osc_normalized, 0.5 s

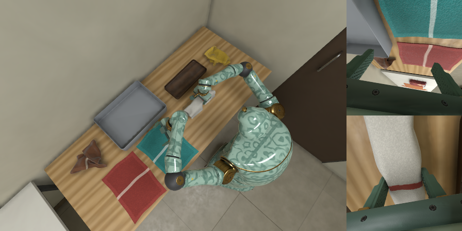R 556 -42 89, 1 -1 -100, 100 1 1, 60. L 554 339 196, 23 56 -80, -95 31 -6, 110. Base. Camera 327 428 1180, 25 -22 -94, -72 -70 -2

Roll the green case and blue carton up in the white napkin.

[0.000, 0.000, 0.000, 0.000, 0.000, 0.000, -0.05, 0.000, 0.000, 0.000, 0.000, 0.000, 0.000, -1.00, 0.078, 0.000, 0.000]
